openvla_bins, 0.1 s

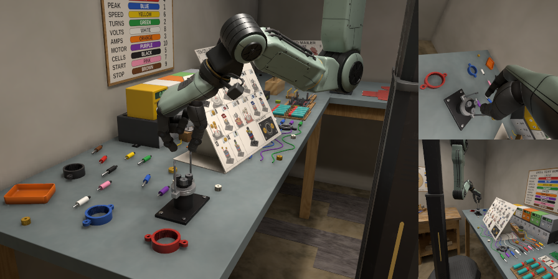R -58 11 787, 1 81 58, -100 -3 6, 10, tips 19 36 149, 21 77 150, 8 52 90, -13 48 79. Base. Camera 443, 1 -94 -34

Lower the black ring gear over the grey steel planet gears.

120 129 133 128 126 127 42 129 125 128 128 131 128 128 128 128 128 128 128 128 128 128
